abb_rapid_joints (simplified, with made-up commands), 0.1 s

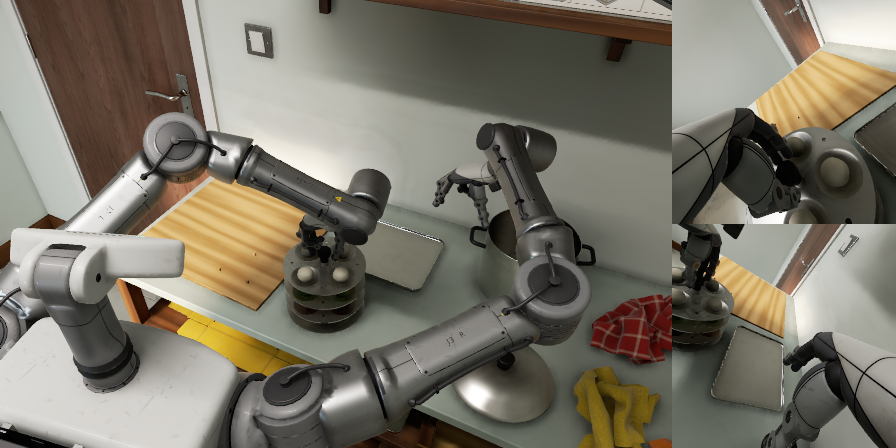R joints 82 76 -64 77 120 -72 -39, 702 -409 1048, 0 0 -100, 52 85 0, 104, tips 9 -10 133, 25 113 135, 7 113 135, -11 44 71. L joints 124 7 -99 81 115 -100 163, 560 -132 992, 0 0 -100, -25 -97 0, 37, tips 14 -24 134, 26 -77 135, 7 -78 135, -11 -44 72. Torso joints 629. Base. Camera -237 -385 1768, 74 21 -64, 27 -96 -1
T_ROB_R: MoveAbsJ [81.7,75.7,-64.1,77.5,120.5,-72.1,-39.0], v10, fine, tool0;
T_ROB_R: g_MoveTo 103.7;
T_ROB_R: Set_thumb [8.7,-10.1,133.0];
T_ROB_R: Set_index [25.2,112.8,134.7];
T_ROB_R: Set_middle [6.7,112.7,135.2];
T_ROB_R: Set_ring [-10.8,43.5,71.3];
T_ROB_L: MoveAbsJ [123.8,6.8,-99.3,81.1,115.2,-99.6,162.7], v10, fine, tool0;
T_ROB_L: g_MoveTo 37.4;
T_ROB_L: Set_thumb [14.2,-23.9,133.9];
T_ROB_L: Set_index [25.6,-77.3,135.1];
T_ROB_L: Set_middle [6.9,-77.6,134.9];
T_ROB_L: Set_ring [-10.6,-43.5,71.5];
Set_torso [629.2];
Set_base [0.0,0.0,0.0];

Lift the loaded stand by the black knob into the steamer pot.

T_ROB_R: MoveAbsJ [81.7,75.7,-64.1,77.4,120.5,-72.2,-39.1], v10, fine, tool0;
T_ROB_R: Set_thumb [8.6,-9.5,133.1];
T_ROB_R: Set_index [25.2,112.8,134.8];
T_ROB_R: Set_middle [7.1,112.3,135.2];
T_ROB_R: Set_ring [-10.8,43.6,70.8];
T_ROB_L: MoveAbsJ [123.8,7.0,-99.3,81.6,115.3,-99.5,162.6], v20, fine, tool0;
T_ROB_L: g_MoveTo 35.4;
T_ROB_L: Set_thumb [14.2,-25.9,133.9];
T_ROB_L: Set_index [25.6,-76.3,135.1];
T_ROB_L: Set_middle [6.9,-75.5,134.9];
T_ROB_L: Set_ring [-10.6,-42.9,70.9];
